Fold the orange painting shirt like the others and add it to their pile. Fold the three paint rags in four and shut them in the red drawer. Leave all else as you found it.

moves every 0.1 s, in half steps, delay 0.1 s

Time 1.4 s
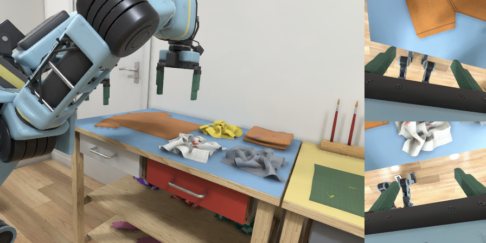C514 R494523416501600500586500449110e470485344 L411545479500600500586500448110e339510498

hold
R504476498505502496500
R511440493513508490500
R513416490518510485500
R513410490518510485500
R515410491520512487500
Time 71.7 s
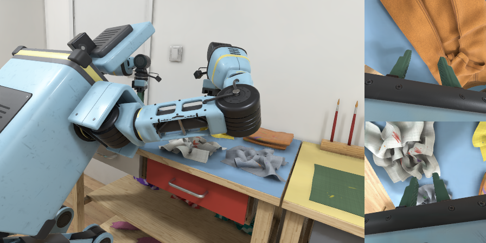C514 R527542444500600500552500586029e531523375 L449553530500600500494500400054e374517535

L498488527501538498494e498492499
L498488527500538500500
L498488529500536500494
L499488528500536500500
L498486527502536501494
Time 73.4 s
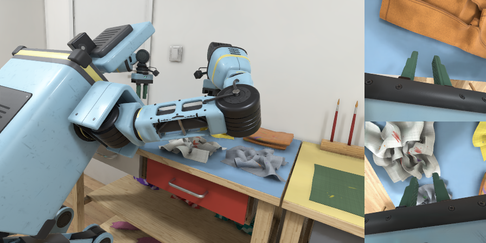C514 R528542444500600500552500586029e531523375 L447547545500600500435500424030e375517534

R506498494503506499500e496498488
R505498491503506499500e494496487
R508496491501506498500e496498488
R509498489501506498500e497502486
R510498487503508499500e496504483
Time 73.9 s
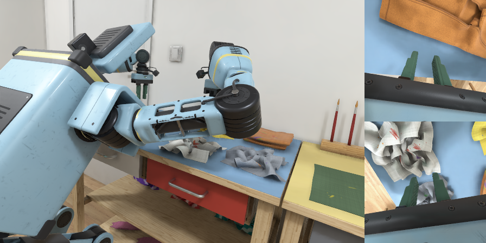C514 R529541442501600502556498583029e530523373 L447547545500600500435500424030e375517535

R511498486503508499500e494502482
R511498486503508499500e494502482
R511498486506510499500e494504482
R514500485506510499500e495510481
R514500485504510500500e495510481
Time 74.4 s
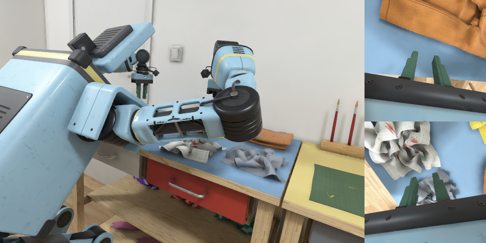C514 R532541438502600505562494578029e529524368 L447547545500600500435500424030e375517534

R512502484504510500500e495512481
R512502484506512501500e494510480
R513504487506512501500e494510482
R513504487506510501500e496516483
R512506488506510501500e496518483
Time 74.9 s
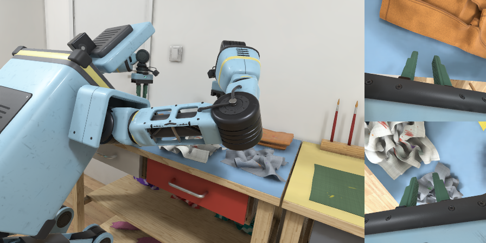C514 R536541434502599510570491571029e528527363 L447547545500600500435500424030e375517534

R511506490508510502500e496520483
R511506490508510502500e497520486
R510508492507508504500e499522490
R509510496507508504500e501526494
R507512500509508505500e500524493
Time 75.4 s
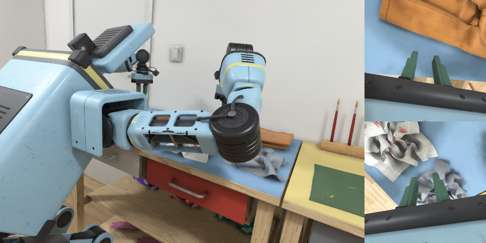C514 R539543431501598517577488563029e527532359 L447547545500600500435500424030e375517534

R505512503510506504500e500524496
R505510508510504504500
R503510511507504504500
R503510514507504504500
R499508516508504502500e506524509 Le501500498
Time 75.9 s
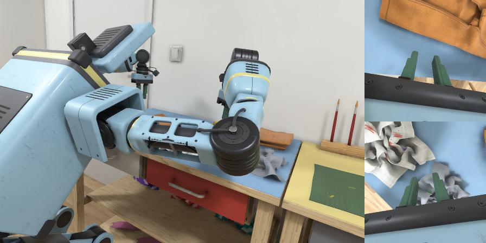C514 R541546432498597525581487558029e528539358 L448547545500600500435500424030e375517535

R499506521508502502500e509526515 Le501500498
R496504526508500502500e512522519
R496504530508498502500e510518518
R496502530508498502500e511514521
R493498531506498501500e511510523
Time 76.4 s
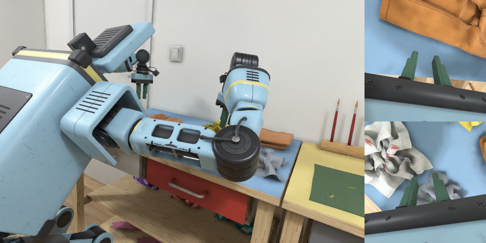C514 R540548438496595532582485556029e530545362 L448547545500600500435500424030e375517534

R491496534504498500500e512508526
R490494536506496499500e511502528
R488492535506496499500e509498527
R487490532504496498500e509496524
R486486534505496496500e509492524
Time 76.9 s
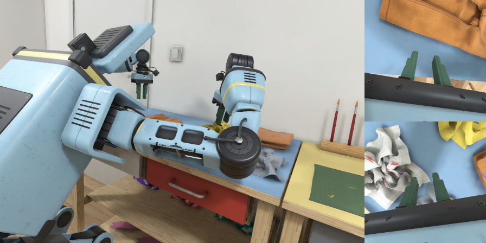C514 R538547447494593537580482557029e533546370 L447547545500600500435500424030e375517534

R485484536503496495500e509492527
R486482534503496495500e508486529
R486482531502496492500e507484528
R487482529502498492500e506482525
R485480528502498492500e504476524
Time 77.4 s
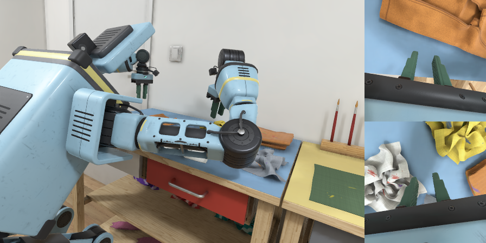C514 R534542456498592539577477559029e535543378 L447547545500600500435500424030e375517534

R486478527502498492500e504476521
R485478524501496491500e504476521
R486480522501498491500e503474518
R487478520501500491500e499472516 Le500502500
R488478519501500491500e499474513
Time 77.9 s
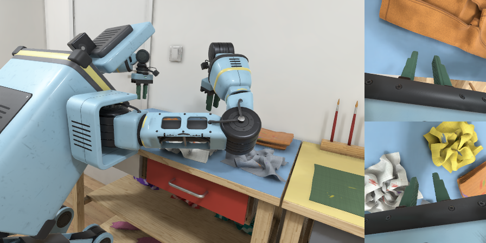C514 R530537463504591540574470561029e536537384 L447547545500600500435500424030e375517534

R491480515501500491500e498474515
R492480514501500491500e496472510
R491480511499500490500e497474505
R492480509499500490500e496474507
R492482509501500491500e495474509
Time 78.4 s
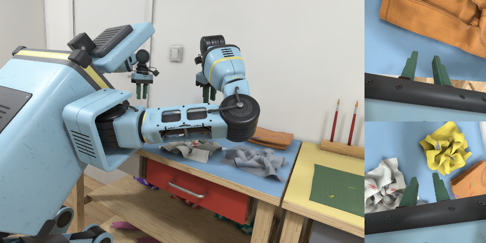C514 R527531467512591540571464560029e535529387 L447547545500600500435500424030e375517535

R496484507501502491500e495478504
R497484505500502493500e495478504
R495486504501502494500e496484502
R495486504501502494500e496484502
R498488503499500494500e496484500
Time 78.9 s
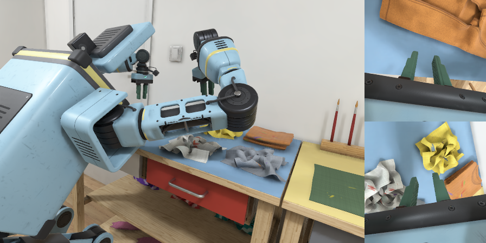C514 R526527469519589540569458559029e534523388 L447547545500600500435500424030e375517534

R498490503500500496500e496486500
R499492502500502496500e497490501
R499494502e498492503
R497496501e497492501
hold
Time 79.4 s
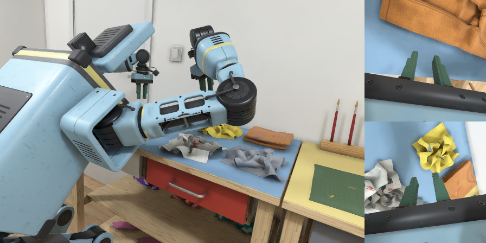C514 R525524470524588540567455559029e533520389 L447547545500600500435500424030e375517535

R500498500501500498500
hold
hold
B500499500
B501493500
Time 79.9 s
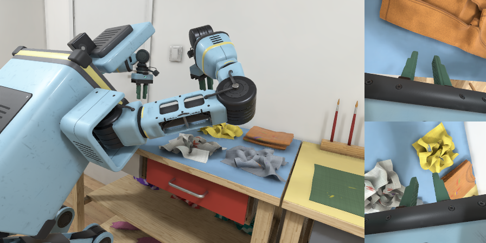C514 R525524470524588540567455559029e533519388 L447547545500600500435500424030e375517535

B503485500
B505478500
B506474500
B505475500
B504479500
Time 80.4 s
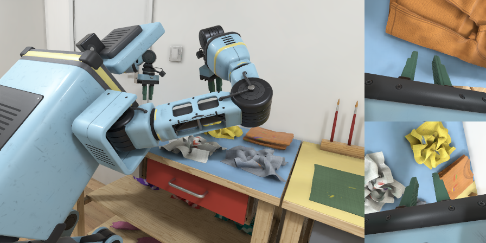C514 R535524467524588540567455559029e541519386 L457547541500600500435500424030e383517532

B503487500
hold
hold
hold
hold
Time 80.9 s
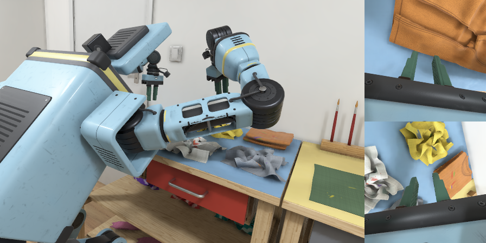C514 R539524465524588540567455559029e547519384 L461547540500600500435500424030e389517530

hold
hold
L500500500
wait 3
R480516528492500505500 L507506511500502500500
R461532556486500508500 L512512522499504502500
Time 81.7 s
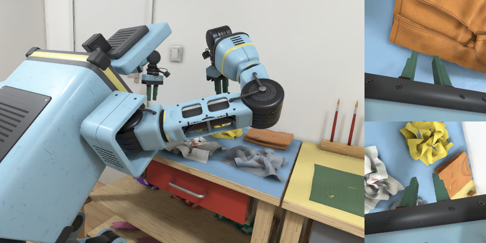C514 R539524465524588540567455559029e547519384 L462547540500600500435500424030e389517530

R454540568484500511500 L517516527499504502500
R455540566484500511500 L518514525500504500500
R455538566484500511500 L516512524500504500500
R455536566484500511500 L515512526499504502500
R455536566484500511500 L515514526499504502500
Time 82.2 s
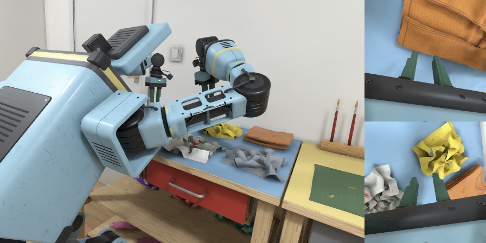C514 R528533482516595527571470564029e545515404 L466550546499600499432499427030e395519528

R454538563485500509500 L516514524500504500500
R453538565485500509500 L516512524500504500500
R455536566485500509500e465498580 L515512526500504500500
R455536566484500511500 L518514525500504500500
R454534563484500511500 L518514525499504502500
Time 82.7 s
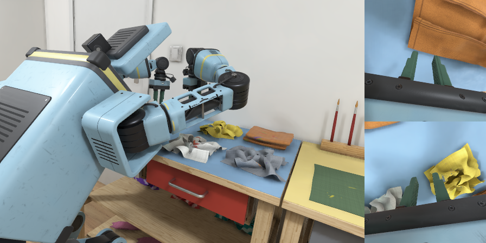C514 R515544500506599511573488567029e537515427 L470554553498600498429497429030e403521524

R454536563485500509500 L518512525499504502500
R456536564486500508500 L513512520500504500500
R469540558491500506500 L510518511
R480542551 L508526502
R487542548e470512533 L507528497
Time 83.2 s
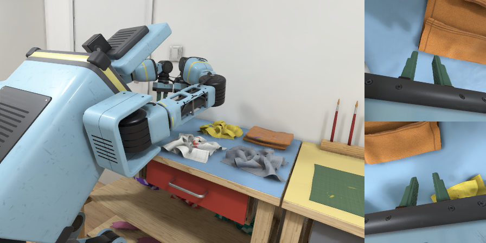C514 R503554517497600497573504568029e524519448 L474558559498600497427496432030e417523513

R486542550 L505528496
R486542550 L506528494
R486542545 L506526494
R492524528 L504516498
R498508508
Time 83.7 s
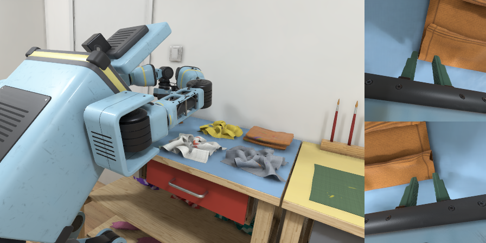C514 R500565530497600497573504568029e514524458 L475566557498600498427497432030e413527518

hold
L501500498
L500502500
R502506501499500502500 L500508500499500502500
R504512500 L500514500498500503500
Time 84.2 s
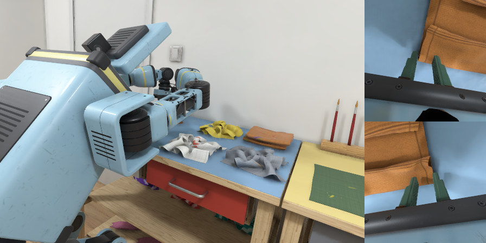C514 R499566532497600497573504568029e514525458 L476566557498600498427497432030e413527519

R504518500496500502500 L500518500497500505500
R506516499496500502500 L498518499
R506516499497500505500 L499516497496500502500
R504516500498500503500 L500514500496500502500
R503510499
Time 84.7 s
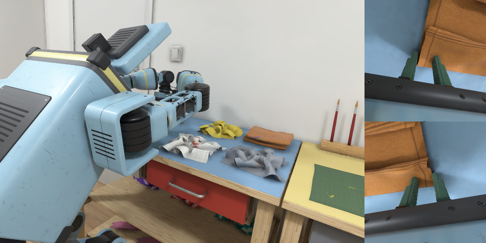C514 R501570532494600495573508568029e514528459 L475571557495600495427493432030e416530516

L500502500
hold
hold
R498504499500500500492 L498502499500500500492
R498504496500500500490 L497502498500500500490
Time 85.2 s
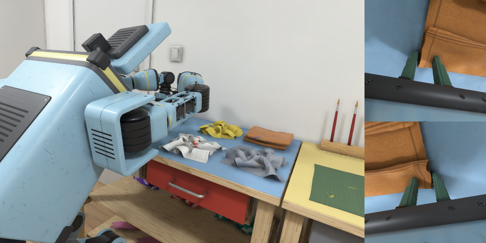C514 R501571531494600494573508568029e514528459 L475572557494600494427492432029e418530514

R496504495 L495500497
R498504496500500500490 L496502495500500500490
R495504497498500499490 L495502497500500500490
R495504497498500499495 L497502498500500500495
R494504494500500500495 L495502497500500500495
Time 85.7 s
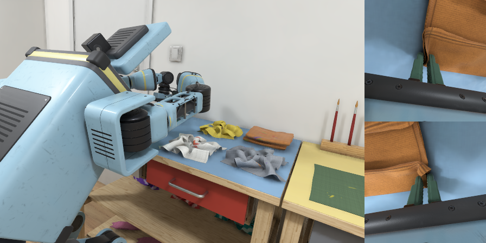C514 R500571530494600494573509568010e515528459 L474571556494600494427492432009e412530519

R494506494 L494502494
hold
L498502499
R498506499499500502490 L500502500499500502490
hold
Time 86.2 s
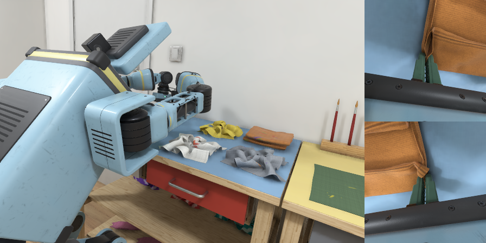C514 R499571530494600495573508568004e516528458 L473571555494600495427492432004e409531522

hold
R498502499 L500498500
R496482495502500497500 L497478498502500497500e482484510
R493460493503500495500 L493456493505500496500e468470513
R489444491504500493500 L487444490506500494500
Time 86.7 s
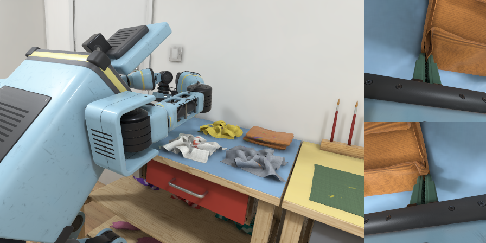C514 R498570529494600495573508568003e516527458 L473570555494600495427492432003e409529522

R486444489506500494500 L487446487503500495500
R485446486506500494500e501464487 L484446488503500495500
R483448482503500495500e498464487 L482446484504500493500
R479448480503500495500e497468489 L479448480506500494500
R479450480506500494500e501472487 L479450480505500496500
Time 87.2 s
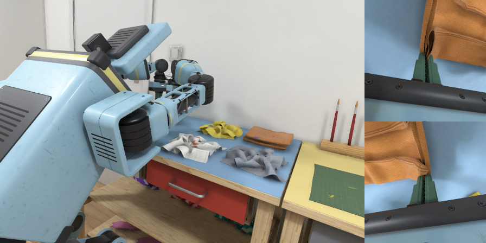C514 R495555526499600499573501568003e516518455 L469555551500600500427500432003e399521526

R478452479506500494500e499470486 L478452479503500495500
R474452477505500496500e497468486 L474452477503500495500
R471456475503500495500 L471456475505500496500
R472460473504500493500 L472458473506500494500
R470462472506500494500 L470462472504500493500e458476507
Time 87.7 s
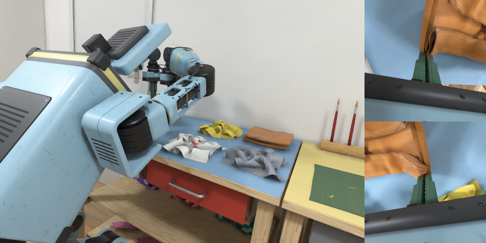C514 R488542520504600504573494568003e516510451 L462542545504600505427506432003e389515529

R468464471505500496500 L468464471503500495500
R467466470503500495500 L467468470503500495500
R468472468503500495500 L465470469505500496500
R465474469506500494500 L463474468505500496500
R464476466506500494500 L464476466506500494500
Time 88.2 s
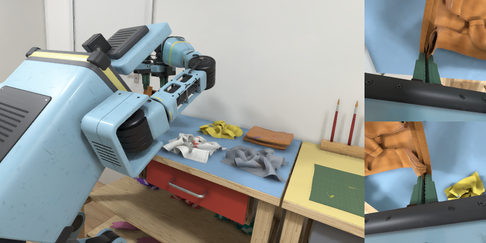C514 R479532511510599509573487567003e515504447 L453532537510599509428513432003e378511530

R463480465503500495500e492474486 L462480467504500493500
R466484467503500495500 L463484468503500495500
R479492480 L479492480
R494498494 L494498494
hold
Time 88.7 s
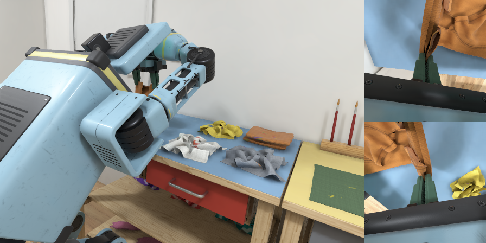C514 R470527503514598513572481567003e513498444 L444527529514598513428520433003e369509531

hold
hold
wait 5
L502500501
R503500502 L504500500 B499501500
R507500504 L508500502 B497502500
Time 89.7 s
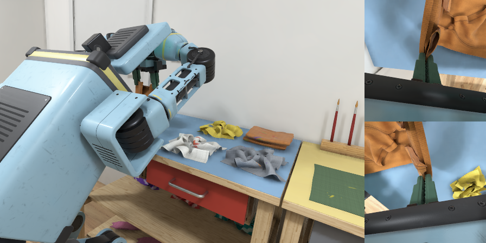C514 R470527503514598512572481567003e513498444 L445527529514598513428519433003e369509531

R509500505 L509500505 B495503500
R511500505 L510500506 B494504500
R515500507 L513500506 B494504500
R518500509 L516500508 B493505500
R521500508 L521500508 B491506500
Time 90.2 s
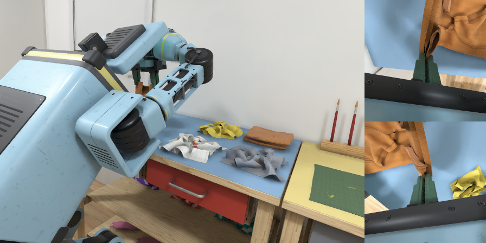C514 R470527503514598513572481567003e511499443 L445527529514598513428519433003e369509530

R520500510 L521500508501500498500 B490507500
R520498510 L523498509 B490507500
R523500512 L525500513 B489507500
R528500512 L528502512 B488508500
R528500512503500499500 L528500512 B487509500
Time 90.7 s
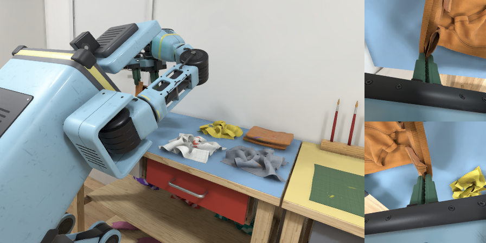C514 R470527503514598512572481567003e507501440 L445527529514598513428519433003e368509526

R528498512 L528498512e523492489 B487509499
R529500513 L529500513e526490488 B487509499
R531500514 L531500514 B487509500
R529500513 L529500513 B486509500
R529500513 L529500513 B486509500
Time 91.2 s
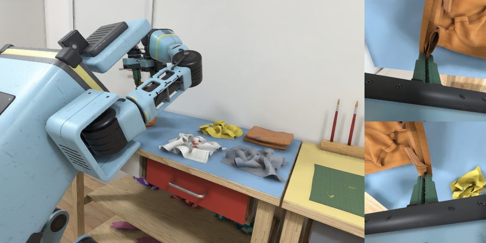C514 R471527503514598513572481566003e501502436 L445527529514598513428519433003e368508520

R529500513 L529498513 B486509500
R529500513e500498500 L529500513 B487509500
R528500512e500498500 L528502512 B488509500
R525498513 L528500512 B488508500
R525502513 L525500513 B488508500
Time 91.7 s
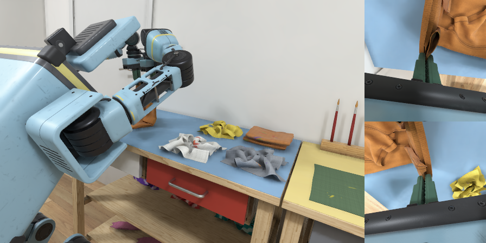C514 R471527503514598513572481566003e493503432 L445527529514598513428519433003e368507512

R524500510 L524498510 B489507500
R523500509 L523500509 B490507500
R520500510 L520500510 B491506500
R518500509 L518500509 B492505500
R515500507 L515500507 B493504500
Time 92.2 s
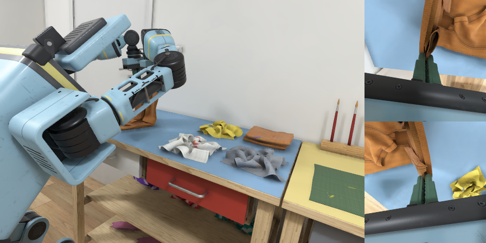C514 R471527503514598513572481566003e487504430 L445527529514598513428519433003e370507505

R513500506 L513500506 B494504500
R509500505 L510500504 B496503500
R505500503 L507500504 B497502500
B498502500
R503500499
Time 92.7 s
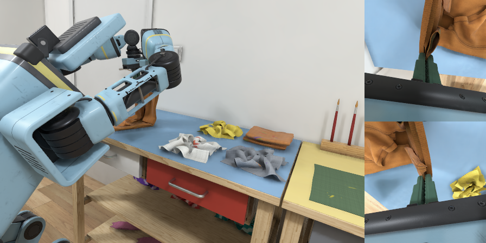C514 R470527503514598513572480566003e484505429 L445527529514598513428520433003e371507500

R502500501
hold
hold
hold
hold
hold
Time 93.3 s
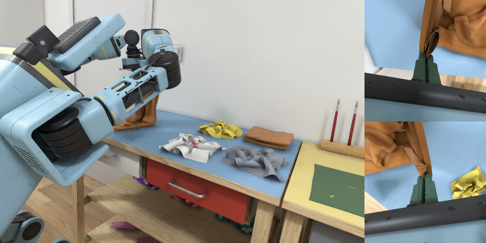C514 R470527503514598513572480566003e484505429 L445527529514598513428520433003e371507500

R483498485502500497500 L485498486501500498500
R466494472503498495500 L467494473505500496500
R458492465503498495500 L459494468506500494500
R461498464505500496500 L460500466503500495500
R464504466505500496500 L463506465503500495500
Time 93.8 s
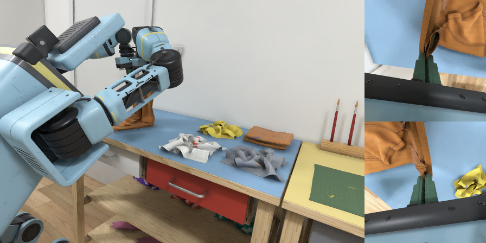C514 R463526497518597516571476566003e486504426 L438527523518597517429524434003e361507506

R464508466505500496500e508490484 L463508465503500495500
R463510468503500495500 L463510465505500496500e452504520
R466514467503500495500 L464514466505500496500e455502517
R466518467505500496500 L465518469503500495500
R467520470505500496500 L467520470503500495500
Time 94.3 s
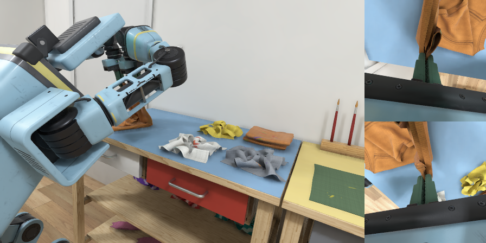C514 R454529488522595521570470565003e488502422 L428530514522595521430531435003e347509513

R467524470504500493500 L468524471505500496500
R468528471504500493500 L468528471505500496500
R470530472505500496500 L470530472503500495500
R472532473505500496500 L471532475503500495500
R475536475505500496500 L472536476505500496500
